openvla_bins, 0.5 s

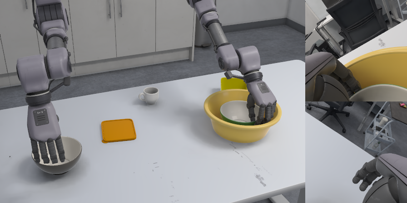R -264 123 1096, -4 66 75, 30 72 -62, 65, tips 15 8 125, 24 90 126, 5 85 125, -14 86 122, -37 88 109. L 349 70 1357, -4 91 41, -46 -39 80, 5, tips 16 -37 122, 21 -57 125, 5 -58 125, -11 -52 121, -29 -53 109. Base. Camera 801, 0 -87 -50

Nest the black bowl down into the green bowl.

123 136 152 139 125 126 82 128 137 128 127 114 128 128 118 128 128 119 128 130 117 128 129 93 106 145 122 137 69 128 134 129 128 123 128 128 123 128 127 119 129 126 119 128 128 128 128
